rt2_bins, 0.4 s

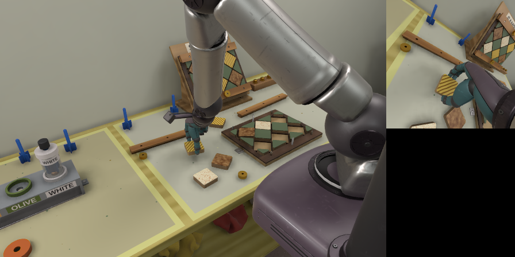R 527 48 53, 0 -1 -100, 95 -31 0, 51, tips 15 13 125, 23 79 125, 6 79 125, -9 41 57, -21 40 53. Base. Camera -134 464 610, 72 -45 -53, -55 -83 -4

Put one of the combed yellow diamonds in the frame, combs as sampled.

0 103 55 132 128 128 200 159 128 128 128 128 128 128 128 128 128 127 129 128 128 129 126 128 128 128
